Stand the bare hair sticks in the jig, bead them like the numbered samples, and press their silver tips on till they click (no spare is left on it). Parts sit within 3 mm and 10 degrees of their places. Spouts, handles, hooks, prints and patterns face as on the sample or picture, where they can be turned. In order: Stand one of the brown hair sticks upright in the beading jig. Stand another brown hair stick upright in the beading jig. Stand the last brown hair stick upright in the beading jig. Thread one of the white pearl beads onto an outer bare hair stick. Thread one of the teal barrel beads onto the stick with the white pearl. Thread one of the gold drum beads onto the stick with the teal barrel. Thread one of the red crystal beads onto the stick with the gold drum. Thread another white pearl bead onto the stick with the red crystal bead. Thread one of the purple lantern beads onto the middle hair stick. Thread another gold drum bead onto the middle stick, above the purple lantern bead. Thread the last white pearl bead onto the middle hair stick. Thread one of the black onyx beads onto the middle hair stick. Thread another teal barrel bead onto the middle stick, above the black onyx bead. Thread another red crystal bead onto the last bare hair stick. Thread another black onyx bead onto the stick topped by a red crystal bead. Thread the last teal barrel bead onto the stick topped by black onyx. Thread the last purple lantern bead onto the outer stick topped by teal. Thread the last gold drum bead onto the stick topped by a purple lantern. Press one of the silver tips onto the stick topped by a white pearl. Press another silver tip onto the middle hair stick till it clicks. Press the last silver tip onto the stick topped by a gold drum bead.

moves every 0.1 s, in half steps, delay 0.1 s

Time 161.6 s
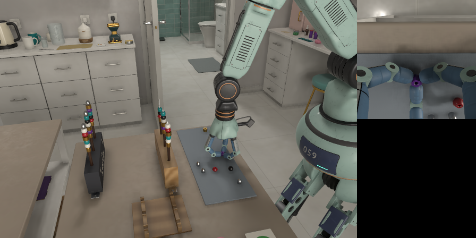C529 R536640437501600500467500406011t500487631i511506631m488506631e572498437

R458424508
R443412511
R433404513
R428398514
R425400514
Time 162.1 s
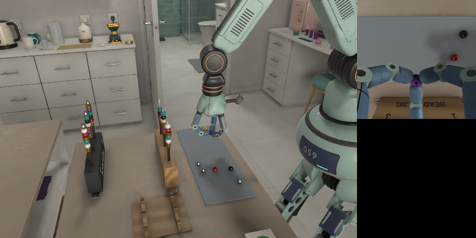C529 R524618440501600500467500406011t500487631i511506631m489506631e582490440

R419406515500498500500
R409418517
R401430518
R400448520
R407466518
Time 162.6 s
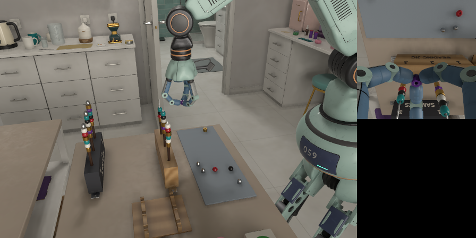C529 R501594444501600500468500405011t500487631i511506631m489506631e578493443

R430484514
R455492508
R480498502
R494500501
hold
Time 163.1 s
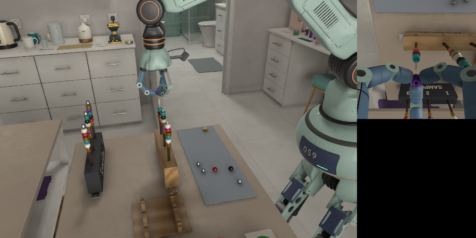C529 R484588448502600500468500405011t500487631i511506631m489506631e567502445

hold
R503502500
R504504501
R504508501
R502510501
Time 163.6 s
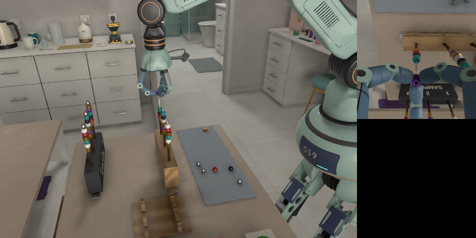C529 R485589448501600500468500405011t500487631i511506631m489506631e568502445

R500510500
R500510500
R500510500i495495496
R500512500
R500512500
